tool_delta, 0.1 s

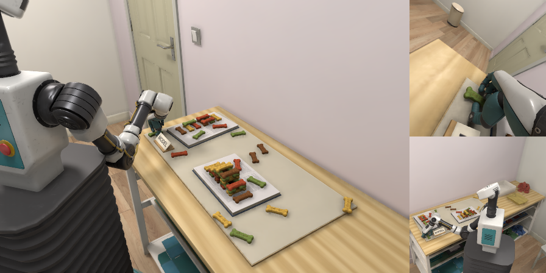R -264 729 1272, 0 100 0, -52 0 86, 15, tips 17 26 107, 17 68 107, 6 43 74, -10 40 66, -22 39 60. Base. Camera 734, -2 51 86, 100 5 0

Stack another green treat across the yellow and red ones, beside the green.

R500499504500500500501t500500501i500500500m500500500r500500499l501500499 B500500500
